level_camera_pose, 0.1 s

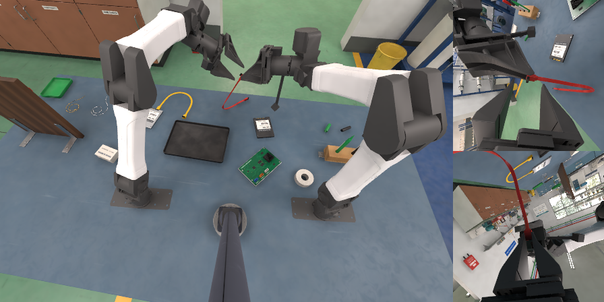R 62 431 528, -92 19 33, -37 -29 -88, 13. L 34 419 542, 85 53 -5, -53 85 -6, 52. Camera 1478, 0 87 49, 100 0 0
R515608382408519533463471412013 L508605385585553495447585494052

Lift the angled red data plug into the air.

R523608382407519532463471412003 L506602386584554494446584492052
